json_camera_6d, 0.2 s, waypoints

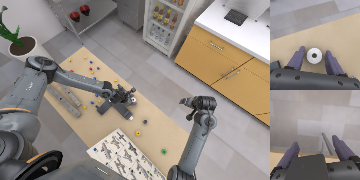R 351 101 735, 9 18 98, 90 41 -16, 94. L -12 73 846, 48 17 86, 32 88 -34, 56. Base. Head 26 69. Camera 1686, 0 -36 -93
{"right": {"position": [0.351, 0.101, 0.735], "rotation": [0.432, -0.893, 0.124, 0.897, 0.413, -0.157], "gripper": 0.094}, "left": {"position": [-0.012, 0.073, 0.846], "rotation": [0.820, -0.438, -0.368, 0.317, 0.884, -0.345], "gripper": 0.056}, "base": [0.000, 0.000, 0.000], "head": [0.456, 1.200]}

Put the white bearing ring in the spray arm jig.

{"right": {"position": [0.351, 0.101, 0.735], "rotation": [0.432, -0.893, 0.123, 0.897, 0.413, -0.157], "gripper": 0.094}, "left": {"position": [-0.013, 0.073, 0.847], "rotation": [0.822, -0.436, -0.367, 0.316, 0.884, -0.344], "gripper": 0.016}, "base": [0.000, 0.000, 0.000], "head": [0.456, 1.200]}
